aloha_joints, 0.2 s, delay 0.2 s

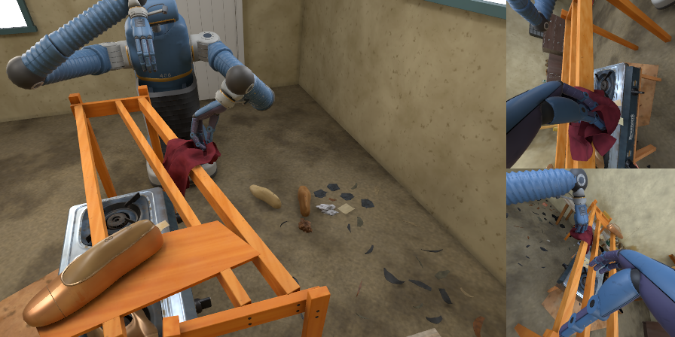R joints 130 29 -59 120 77 -116 82, 632 -29 909, 0 0 -100, 100 0 0, 116, tips 15 -27 139, 23 111 142, 6 111 142, -11 111 137. L joints 105 20 -39 67 89 -94 -86, 1006 105 739, 41 -20 -89, 47 88 2, 2, tips 17 -30 145, 25 -49 143, 6 -46 142, -11 -42 137. Torso joints 13. Camera 1879 34 1290, -78 20 -60, 26 97 -2
[1.826, 0.350, -0.676, 1.177, 1.553, -1.649, -1.507, 0.02, 0.017, -0.030, 0.145, 0.025, -0.049, 0.143, 0.006, -0.046, 0.142, -0.011, -0.042, 0.137, 2.272, 0.500, -1.026, 2.096, 1.337, -2.025, 1.427, 1.00, 0.015, -0.027, 0.139, 0.023, 0.111, 0.142, 0.006, 0.111, 0.142, -0.011, 0.111, 0.137, 0.013]

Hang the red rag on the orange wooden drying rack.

[1.824, 0.349, -0.676, 1.176, 1.552, -1.649, -1.509, 0.00, 0.018, -0.071, 0.136, 0.017, -0.025, 0.130, 0.005, -0.034, 0.135, -0.010, -0.038, 0.135, 2.272, 0.500, -1.026, 2.096, 1.337, -2.025, 1.427, 1.00, 0.015, -0.027, 0.139, 0.023, 0.111, 0.142, 0.006, 0.111, 0.142, -0.011, 0.111, 0.137, 0.013]
